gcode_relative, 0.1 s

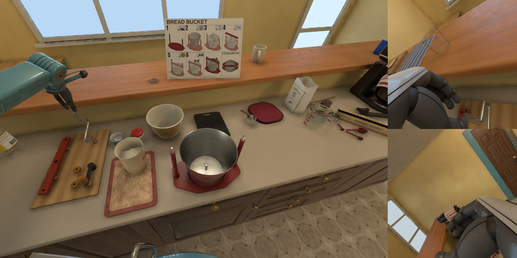R 506 -446 582, 99 0 -14, 0 -100 0, 40, tips 15 19 124, 21 74 125, 4 74 125. L 577 561 243, 0 0 -100, -46 -89 0, 25, tips 15 -27 124, 24 -67 125, 7 -67 125. Base. Head 5 46. Camera 104 7 643, 70 6 -72, 8 -100 0

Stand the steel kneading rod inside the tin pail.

T2 G91 G1 X-0.9 Y-0.6 Z-9.6 A0.0 B0.0 C0.0 S25.3
